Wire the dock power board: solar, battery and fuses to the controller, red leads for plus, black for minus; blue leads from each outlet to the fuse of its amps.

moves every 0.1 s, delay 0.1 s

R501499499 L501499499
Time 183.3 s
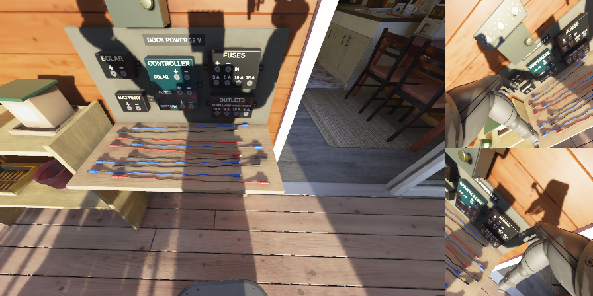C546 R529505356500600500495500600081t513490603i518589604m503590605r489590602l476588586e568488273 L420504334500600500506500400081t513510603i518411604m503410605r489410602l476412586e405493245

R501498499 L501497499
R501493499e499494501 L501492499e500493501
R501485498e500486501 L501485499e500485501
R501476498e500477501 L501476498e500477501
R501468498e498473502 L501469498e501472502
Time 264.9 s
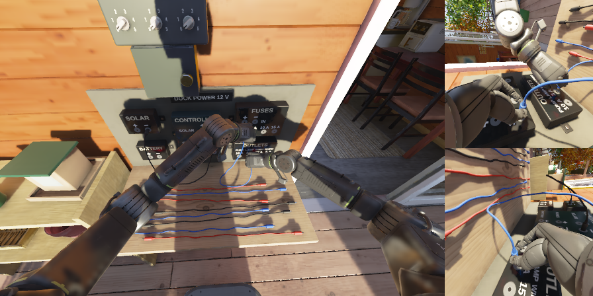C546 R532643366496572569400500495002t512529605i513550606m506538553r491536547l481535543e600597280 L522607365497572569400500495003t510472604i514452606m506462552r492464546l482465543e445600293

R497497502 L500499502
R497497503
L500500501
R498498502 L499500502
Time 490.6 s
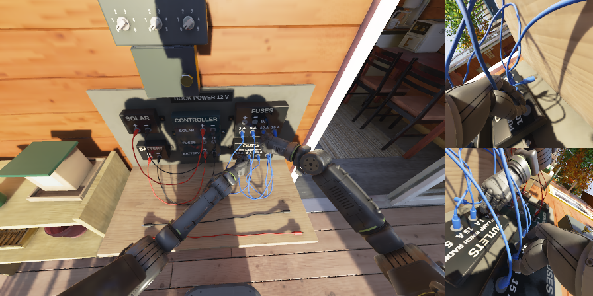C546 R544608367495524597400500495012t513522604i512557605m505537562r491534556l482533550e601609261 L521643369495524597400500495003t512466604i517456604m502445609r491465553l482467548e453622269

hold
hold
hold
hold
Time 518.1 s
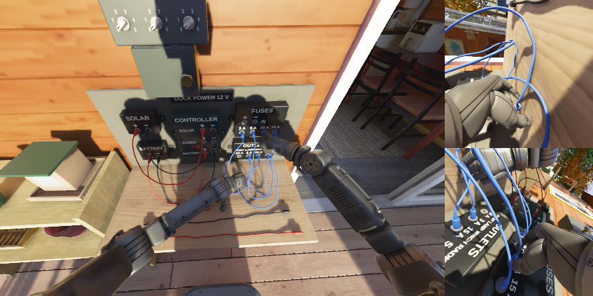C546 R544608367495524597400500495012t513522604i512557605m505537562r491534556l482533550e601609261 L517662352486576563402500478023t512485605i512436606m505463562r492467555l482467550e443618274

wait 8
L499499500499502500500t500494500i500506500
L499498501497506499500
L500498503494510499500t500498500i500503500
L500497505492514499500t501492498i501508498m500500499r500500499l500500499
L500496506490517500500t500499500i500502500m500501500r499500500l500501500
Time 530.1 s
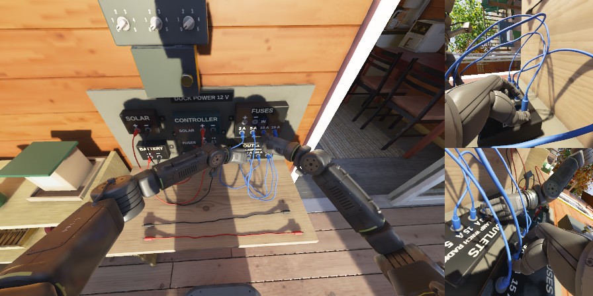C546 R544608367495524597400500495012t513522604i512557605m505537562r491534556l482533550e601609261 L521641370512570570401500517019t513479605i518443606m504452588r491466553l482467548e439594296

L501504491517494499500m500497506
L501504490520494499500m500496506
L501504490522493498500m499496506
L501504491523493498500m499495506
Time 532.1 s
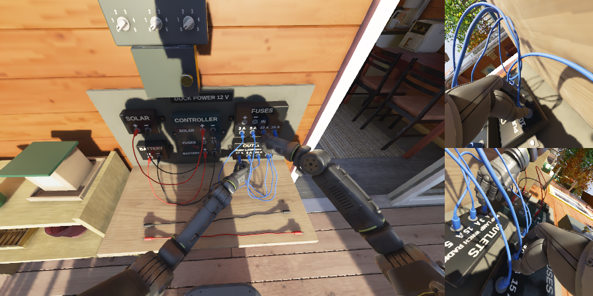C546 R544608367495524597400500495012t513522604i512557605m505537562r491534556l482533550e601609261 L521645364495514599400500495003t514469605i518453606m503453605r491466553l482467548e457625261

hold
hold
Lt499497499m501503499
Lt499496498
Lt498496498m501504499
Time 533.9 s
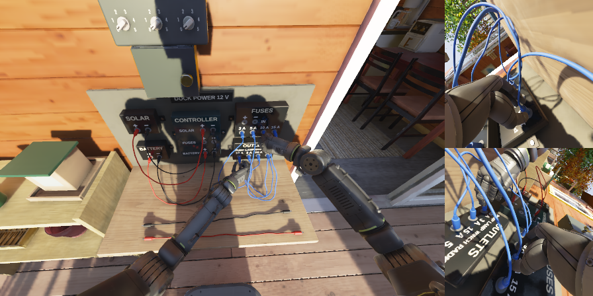C546 R544608367495524597400500495012t513522604i512557605m505537562r491534556l482533550e601609261 L521645364495514599400500495016t510478604i518451606m501447605r491466553l482467548e457625261

hold
Lt500497500
hold
hold
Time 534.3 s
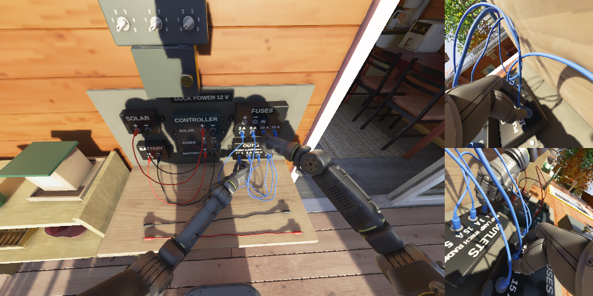C546 R544608367495524597400500495012t513522604i512557605m505537562r491534556l482533550e601609261 L521645364495514599400500495008t510471604i518451606m503451605r491466553l482467548e457625261

hold
L499498499
L499497499
hold
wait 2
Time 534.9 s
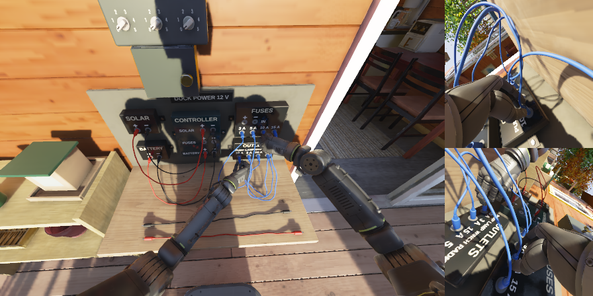C546 R544608367495524597400500495012t513522604i512557605m505537562r491534556l482533550e601609261 L521644364495514599400500495008t510471604i518451606m503451605r491466553l482467548e456625261

Lt501494499i500505499m500506498
hold
Lt500495499
Lt500494499i499504498
Lt501492499i499506498
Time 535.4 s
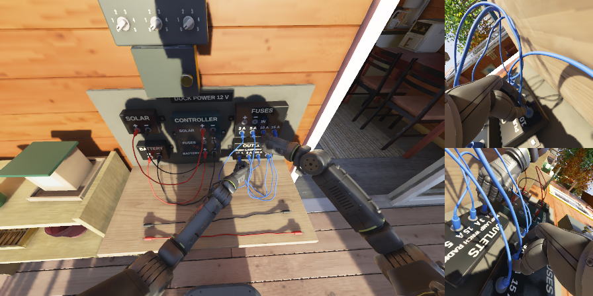C546 R544608367495524597400500495012t513522604i512557605m505537562r491534556l482533550e601609261 L521644364495514599400500495000t510468604i518454605m503456604r491466553l482467548e456625261

Lt503490498i499508496
Lt504489497i500510496
Lt504489496i499512495
Lt505489495i499513494
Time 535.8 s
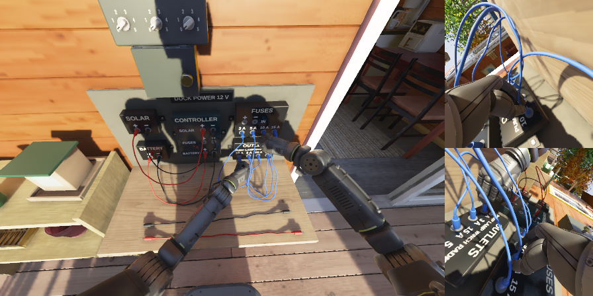C546 R544608367495524597400500495012t513522604i512557605m505537562r491534556l482533550e601609262 L521644364495514599400500495000t510466604i518455605m503456604r491466553l482467548e456625261

hold
Lt503501500i499500500m501500501
Lt504503500i498495502
Lt504503501i497492503
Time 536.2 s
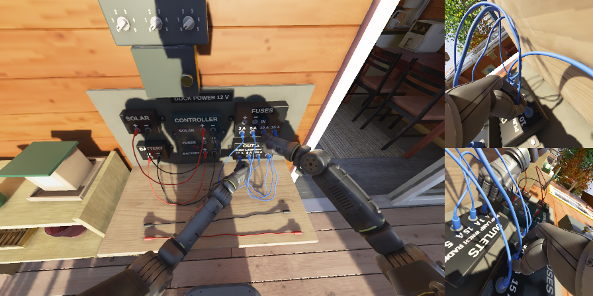C546 R544608367495524597400500495012t513522604i512557605m505537562r491534556l482533550e601609261 L521644364495514599400500495000t512465604i518459603m503456604r491466553l482467548e456625260

Lt501502501i496492503
Lt499500500i496493502m501502499
Lt499498500m502504497
Li498496501m502506496
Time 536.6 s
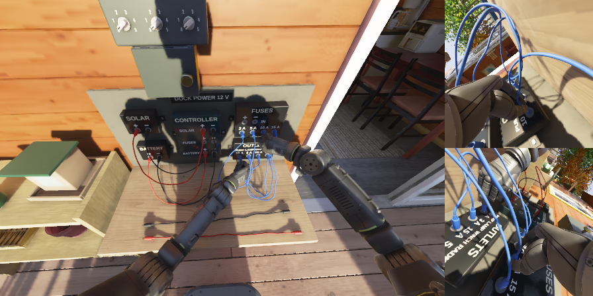C546 R544608367495524597400500495012t513522604i512557605m505537562r491534556l482533550e601609262 L521644364495513599400500495000t514467604i517455605m503454605r491466553l482467548e456625261

Li500497500m502508494
Li501499500m502509494
Li501500499m501509495
Li500501499m500507497
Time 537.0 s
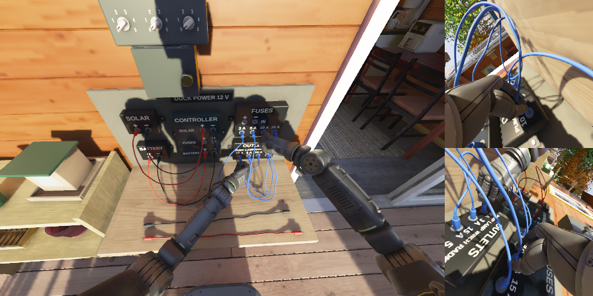C546 R544608367495524597400500495012t513522604i512557605m505537562r491534556l482533550e601609262 L521644364495514599400500495000t513466604i518455604m505457602r491466553l482467548e456625261

Li499502499m499501502
Li499502500m498496505
Li499503500m497491507
Li499505500m494484508
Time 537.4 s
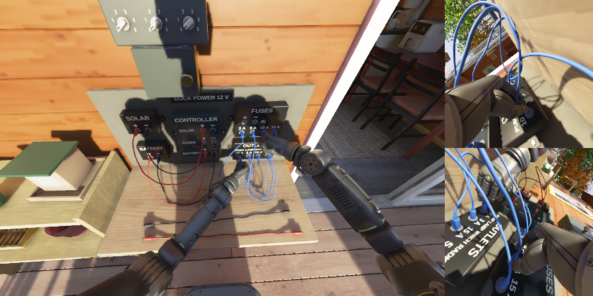C546 R544608367495524597400500495012t513522604i512557605m505537562r491534556l482533550e601609262 L521644364495514599400500495000t514467605i517455604m504462602r491466553l482467548e456625261

Lm493480507
L499499502i500506499m496482504
L498499504499500500500i500503498m501483503
L498499506i501500499m505498499
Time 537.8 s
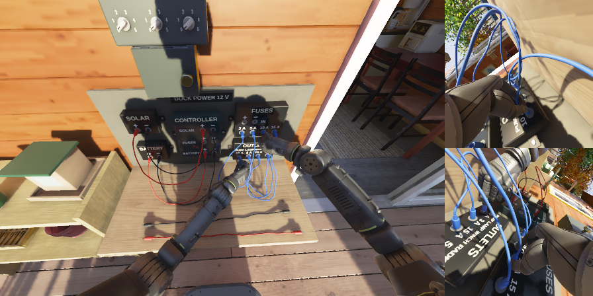C546 R544608367495524597400500495012t513522604i512557605m505537562r491534556l482533550e601609262 L521644364495514599400500495003t513467605i517458605m499444608r491466553l482467548e456625261

L496499504i500498499m504511496e495497508
L496498503i500499500m502514496e495497507
L497498503t500498499m501511497e496497507
L497499503t500496498m501516494e498498506
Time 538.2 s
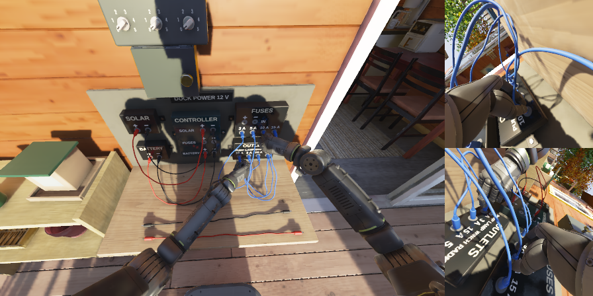C546 R544608367495524597400500495012t513522604i512557605m505537562r491534556l482533550e601609262 L521644365495515599400500495002t513467605i517457604m503448606r491466553l482467548e455625262

L498499503t499493497m501518493e499499504
Lt499490496m501516493e500499503
Lt499485494
Lt499480493
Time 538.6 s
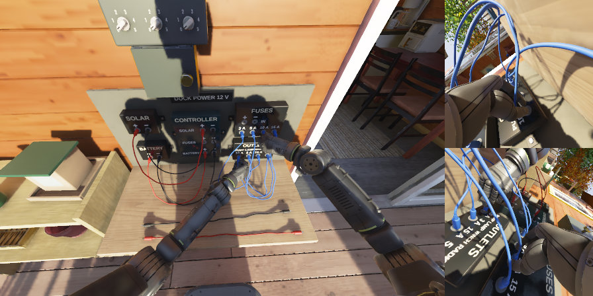C546 R544608367495524597400500495012t513522604i512557605m505537562r491534556l482533550e601609262 L520644366495515599400500495002t514470605i517457604m501456605r491466553l482467548e454624264

Lt498477491
hold
hold
Lt491503501
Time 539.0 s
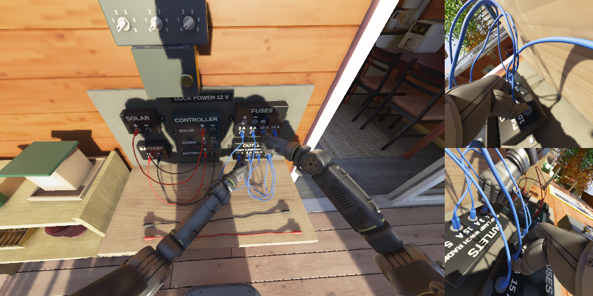C546 R544608367495524597400500495012t513522604i512557605m505537562r491534556l482533550e601609262 L520644366495515599400500495000t517463603i518454605m500454606r491466553l482467548e454624264

Lt489505501
Lt487507501
L500499504t486504499
L501499505t486499498
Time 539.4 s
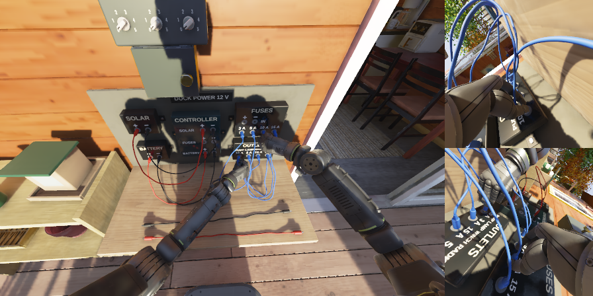C546 R544608367495524597400500495012t513522604i512557605m505537562r491534556l482533550e601609262 L520644366495515599400500495001t515469605i517456605m501457605r491466553l482467548e454624264

L502498505501499500500t488491496
L502498505
hold
hold
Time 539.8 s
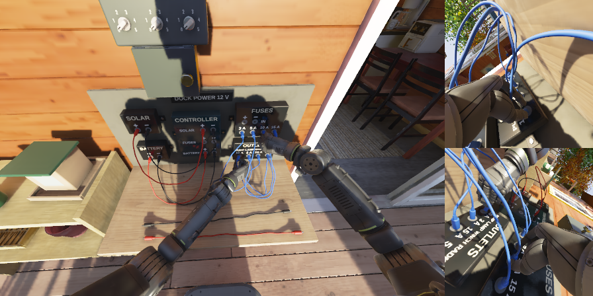C545 R544608367495524597400500495012t513522604i512557605m505537562r491534556l482533550e601610262 L521644367494514599400500494004t508474605i517456605m502458604r491466553l482467548e457624264

Lt500493498
hold
hold
hold
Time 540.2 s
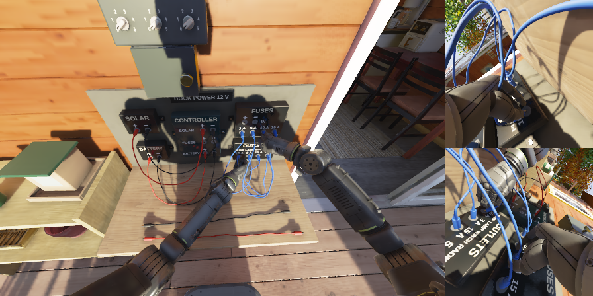C546 R544608367495524597400500495012t513522604i512557605m505537562r491534556l482533550e601609261 L521644367494514599400500494000t505470604i517456605m503462602r491466553l482467548e457624263

hold
hold
hold
hold
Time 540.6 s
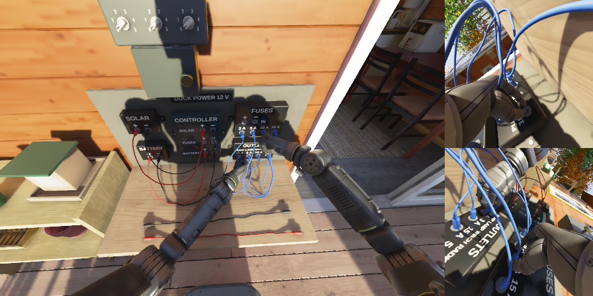C546 R544608367495524597400500495012t513522604i512557605m505537562r491534556l482533550e601609261 L521644367494514599400500494000t505470604i517456605m503462602r491466553l482467548e457624264

hold
L499498498497500500500
L498498495493500499500
L496498490488500499500
L494500483484500499500
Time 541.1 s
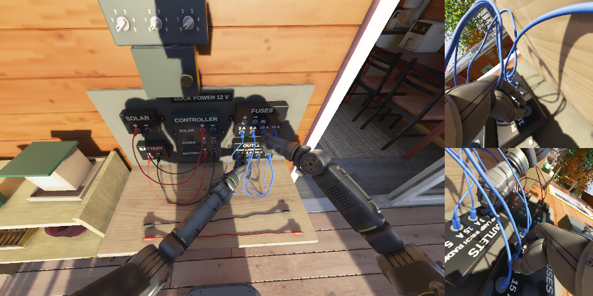C546 R544608367495524597400500495012t513522604i512557605m505537562r491534556l482533550e601609261 L521644367494516599400500494000t505470604i517456605m503462602r491466553l482467548e455624264

L493503478481500499500
L492508475479500499500
L492513475478501499500
L492517477478501499500
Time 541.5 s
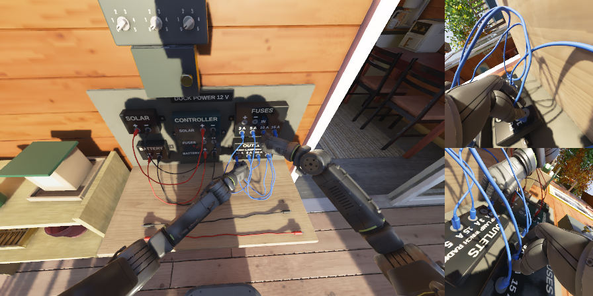C546 R544608367495524597400500495012t513522604i512557605m505537562r491534556l482533550e601609261 L520645362494533594400500494000t505470604i517456605m503462602r491466553l482467548e446623267

L493521480478501499500
L494523483478500499500
L495524485478500498500
L497524488478500498500
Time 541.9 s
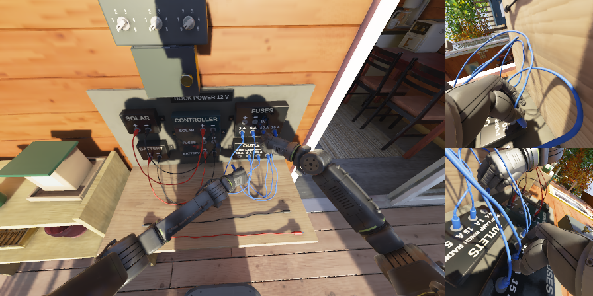C546 R544608367495524597400500495012t513522604i512557605m505537562r491534556l482533550e601609261 L518652355495554584400500495000t505470604i517456605m503462602r491466553l482467548e440620270

L498522490478500498500
L498518493478500499500
L499512495481500499500
L499507497485500499500
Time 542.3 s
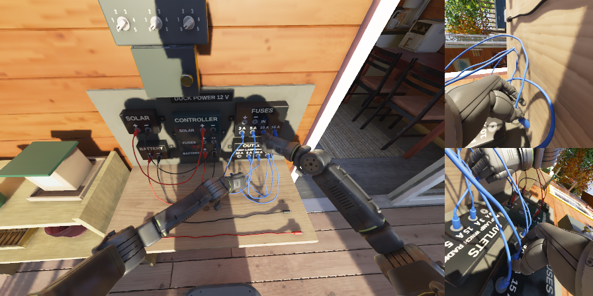C546 R544608367495524597400500495012t513522604i512557605m505537562r491534556l482533550e601609261 L517659351496572570400500495000t505470604i517456605m503462602r491466553l482467548e438618274

L499503498490501499500
hold
L499499499
L499499499499500500500
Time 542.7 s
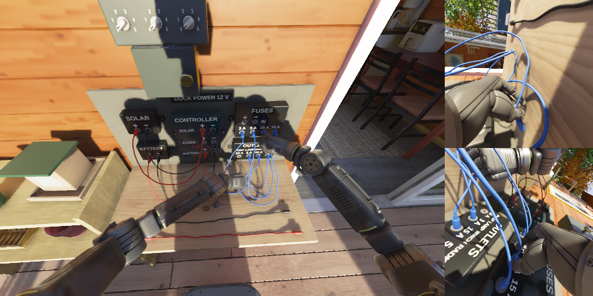C546 R544608367495524597400500495012t513522604i512557605m505537562r491534556l482533550e601609261 L517662350497581559400500495000t505470604i517456605m503462602r491466553l482467548e438615278

hold
hold
L499500499t507501500i498497500m503508487r500500502l500500502
L498500498t507507500i496489501m503505467
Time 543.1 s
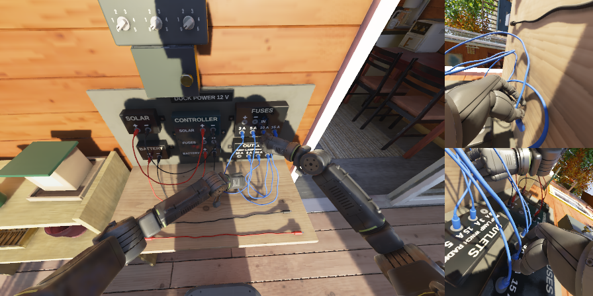C546 R544608367495524597400500495012t513522604i512557605m505537562r491534556l482533550e601609261 L517662350497581559400500495000t506470604i517456605m503462601r491466553l482467548e438615278

L497500498t506511500i497484501m502502465
L495499497t502509500i497486501m500497477
L495499497m499496491
L495499497m500497496
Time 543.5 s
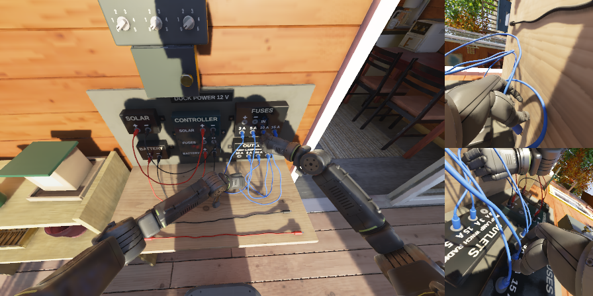C546 R544608367495524597400500495012t513522604i512557605m505537562r491534556l482533550e601609261 L516662350497581559400500495016t512481605i513440606m505466565r491466555l482467550e437615278

L495499498m500499499
L495499498m500499499
hold
hold
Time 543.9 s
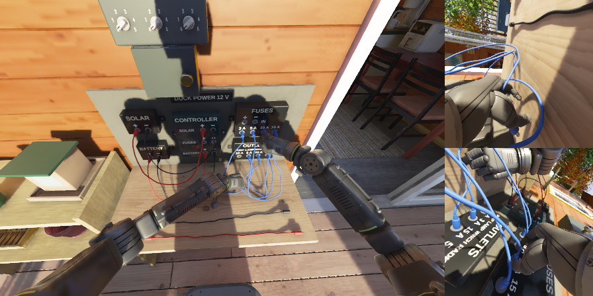C546 R544608367495524597400500495012t513522604i512557605m505537562r491534556l482533550e601609261 L515662350497581559400500495020t512483605i513439606m505464563r491466555l482467550e436615277

hold
hold
hold
hold
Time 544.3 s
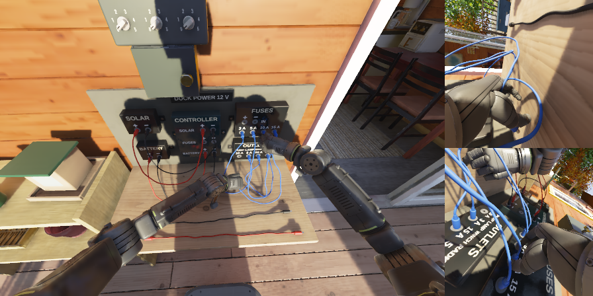C546 R544608367495524597400500495012t513522604i512557605m505537562r491534556l482533550e601609261 L514662349497581559400500495020t512483605i513439606m505463562r491466555l482467550e436615277

hold
hold
hold
hold
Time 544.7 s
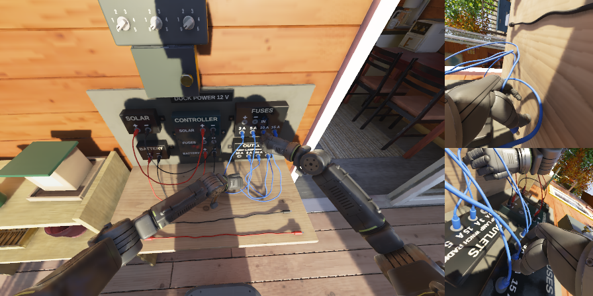C546 R544608367495524597400500495012t513522604i512557605m505537562r491534556l482533550e601609261 L514662349497581559400500495020t512483605i513439606m505463562r491466555l482467550e436615277

hold
hold
hold
hold
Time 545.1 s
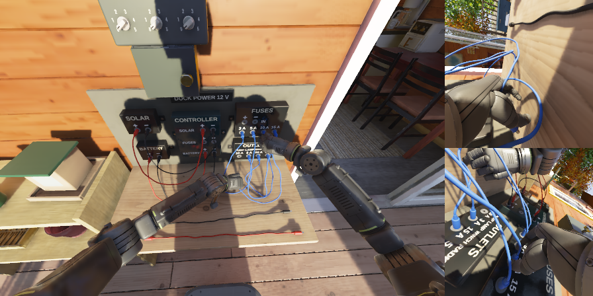C546 R544608367495524597400500495012t513522604i512557605m505537562r491534556l482533550e601609261 L514662349497581559400500495020t512483605i513439606m505463562r491466555l482467550e436615277

Lm500502502
Lm499499505
hold
Lm499498505
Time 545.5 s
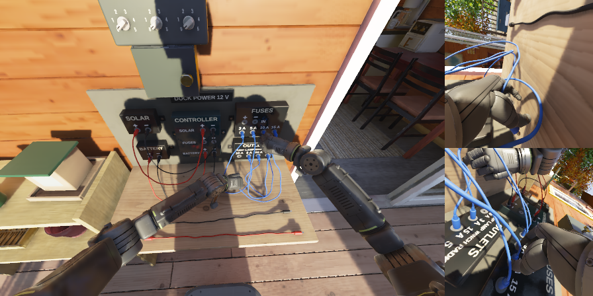C546 R544608367495524597400500495012t513522604i512557605m505537562r491534556l482533550e601609261 L514662349497581559400500495019t512483605i513439606m505464565r491466555l482467550e436615277

Lm500498505
Lm500498505
Lm500497505
Lm500497505
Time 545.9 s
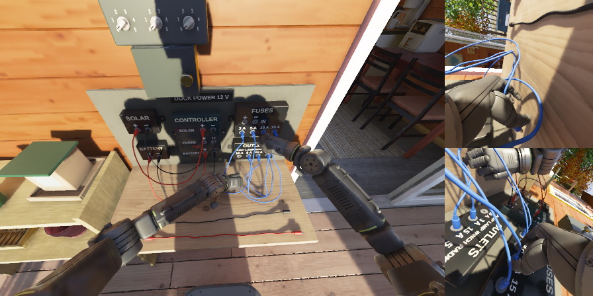C546 R544608367495524597400500495012t513522604i512557605m505537562r491534556l482533550e601609261 L514662349497581559400500495021t512483605i513438606m504462571r491466555l482467550e436615277

Lm500497505
Lm500496505
Lm500496505
Lm500496505
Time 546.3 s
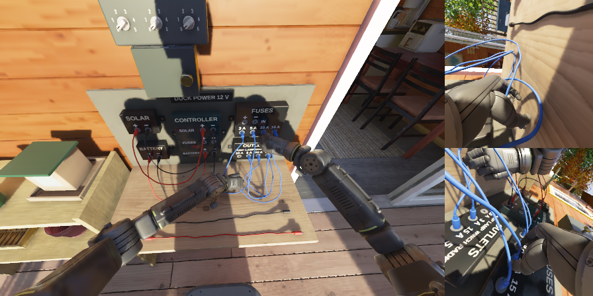C546 R544608367495524597400500495012t513522604i512557605m505537562r491534556l482533550e601609261 L514662349497581559400500495023t512483605i513439606m504457578r491466555l482467550e436615277

Lm500496504
Lm500495504
Lm500495504
Lm500495504
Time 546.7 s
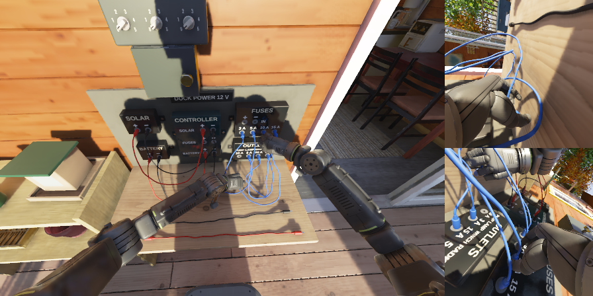C546 R544608367495524597400500495012t513522604i512557605m505537562r491534556l482533550e601609261 L514662349497581559400500495025t512483605i513438606m504452583r491466555l482467550e436615277

Lm500495504
Lm500494504
hold
Lm500497503
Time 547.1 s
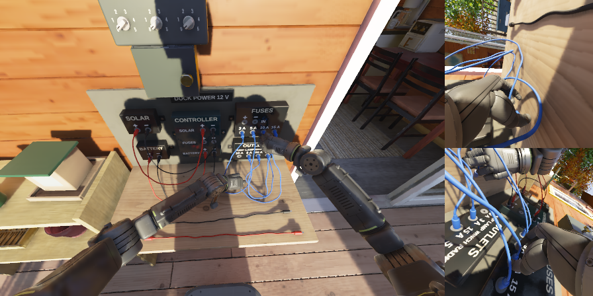C546 R544608367495524597400500495012t513522604i512557605m505537562r491534556l482533550e601609261 L514662349497581559400500495028t512483605i513438606m504447588r491466555l482467550e436615277

Lm500498503
hold
Lm500498502
Lm500498502
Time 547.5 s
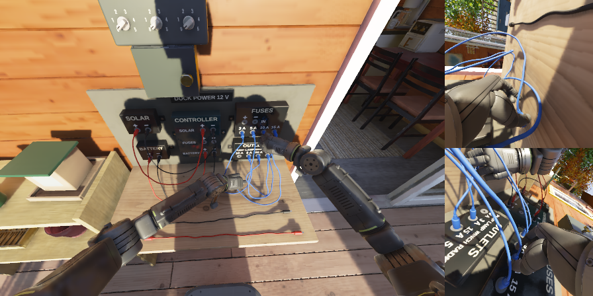C546 R544608367495524597400500495012t513522604i512557605m505537562r491534556l482533550e601609261 L514662349497581559400500495030t513483605i513439606m504444592r491466555l482467550e436615277

Lm500498502
Lt500496500i500505500m500513490
L500500499503497501500t500495499i500505499m501522469
L500499499506494501500t501488497i501511497r500500499l501500498
